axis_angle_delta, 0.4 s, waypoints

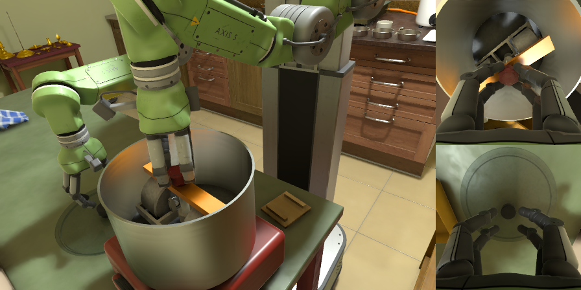R 586 -193 80, 0 0 -100, 99 -11 0, 34, tips 18 -25 147, 18 25 146, -18 25 146, -18 -25 146. L 565 94 251, 0 0 -100, -71 -70 0, 13, tips 18 15 146, 18 -14 146, -18 -14 146, -18 15 146. Base. Camera 801 393 535, -63 -56 -54, -61 78 -10

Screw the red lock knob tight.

right position: -0.1 0.0 0.1; gripper: 3.4; thumb: 0.0 0.0 0.0; index: 0.0 0.0 0.0; middle: 0.0 0.0 0.0; ring: 0.0 0.0 0.0
left position: 0.0 0.0 0.1; rotation: 0.00 0.00 -1.00 41.0; gripper: 0.0; thumb: 0.0 -0.9 -0.3; index: 0.0 1.5 -0.6; middle: 0.0 1.4 -0.5; ring: 0.0 -1.3 -0.5
base: 0.0 0.0 0.0
